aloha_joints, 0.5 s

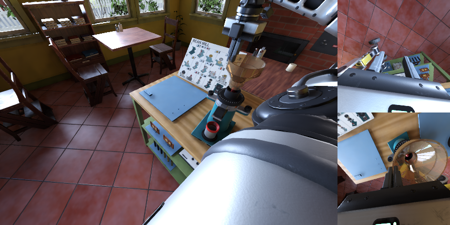R joints 49 105 -35 96 -78 104 -87, 290 -547 1141, 0 0 -100, -99 10 0, 3. L joints 70 62 -69 124 -96 98 -60, 360 240 1003, 0 0 -100, 87 -50 -1, 52. Torso joints 470. Base. Head -42 47. Camera 99 -53 1343, 51 -46 -73, -67 -74 0
[1.221, 1.082, -1.211, 2.162, -1.677, 1.706, -1.049, 0.47, 0.849, 1.828, -0.608, 1.668, -1.370, 1.807, -1.518, 0.02, 0.470, 0.000, 0.000, 0.000, -0.732, 0.820]

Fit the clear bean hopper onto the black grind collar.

[1.221, 1.082, -1.211, 2.161, -1.677, 1.705, -1.049, 0.47, 0.848, 1.846, -0.666, 1.687, -1.363, 1.749, -1.522, 0.00, 0.470, 0.000, 0.000, 0.000, -0.731, 0.820]
